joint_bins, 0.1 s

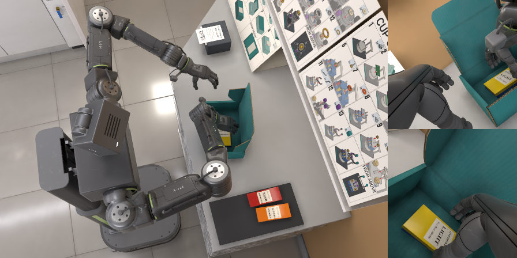R joints 91 -4 -112 90 55 -81 114, 491 102 61, 0 0 -100, 98 -20 0, 63, tips 13 1 105, 18 77 106, 3 77 105, -11 77 102, -24 78 91. L joints 50 90 -66 129 61 -25 40, 452 264 132, 17 -32 -93, -93 27 -26, 67, tips 13 0 105, 17 -79 105, 4 -79 105, -11 -79 102, -23 -79 90. Torso joints 768. Base. Camera 256 -417 1534, 7 34 -94, 97 -23 -1

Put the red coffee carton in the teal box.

142 132 123 148 135 131 139 201 128 128 128 128 128 128 128 128 128 128 128 128 128 128 128 128 128 128 128 127 128 129 211 128 128 128 128 128 128 128 128 128 128 128 128 128 128 128 129 128 128 128
